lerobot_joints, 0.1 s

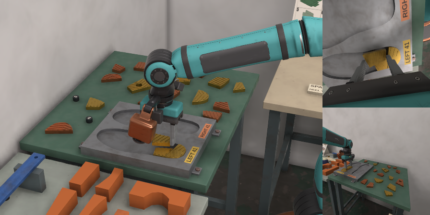R joints -23 -11 116 0 75 -72, 500 187 57, 0 0 -100, -100 -8 0, 56. Camera -86 1304 930, 40 -76 -52, -89 -46 -1
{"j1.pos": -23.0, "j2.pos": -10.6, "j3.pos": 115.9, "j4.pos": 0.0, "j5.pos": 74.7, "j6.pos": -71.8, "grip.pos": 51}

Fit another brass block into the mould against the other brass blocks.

{"j1.pos": -23.1, "j2.pos": -10.5, "j3.pos": 116.4, "j4.pos": -0.1, "j5.pos": 74.2, "j6.pos": -71.7, "grip.pos": 42}
